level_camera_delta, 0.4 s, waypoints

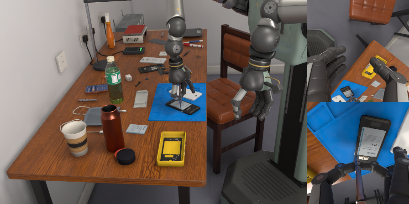R 62 703 1251, 8 100 -4, 51 0 86, 5, tips 0 -13 129, 23 81 144, 0 10 131, -23 81 144. L 245 553 861, -16 98 -8, -90 -18 -40, 52, tips 0 36 145, 23 -34 146, 0 -34 146, -23 -34 146. Base. Camera 770, -4 49 87, 100 8 0

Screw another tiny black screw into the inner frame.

R497500501500391499495t500522482i500501500m500467470r500501500 L500500500500500500499t500500500i500500500m500500500r500500500 B500500500
